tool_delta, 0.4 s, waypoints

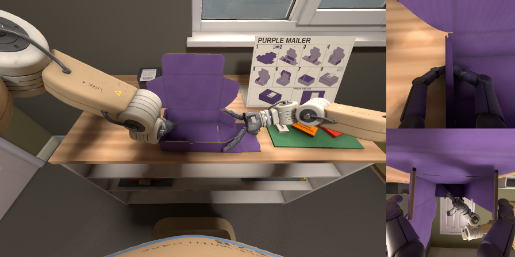R 104 426 353, -93 37 1, -2 -1 -100, 126, tips 0 -97 130, 0 99 131. L -115 449 397, 2 71 70, 100 1 -3, 3, tips 0 10 142, 0 -10 142. Base. Head 0 50. Camera 472, 0 77 64, 100 0 0

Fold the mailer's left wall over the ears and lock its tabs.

R500500500500500500500t500498499i500501499 L493501502501510499497t500490496i500517492 E499500
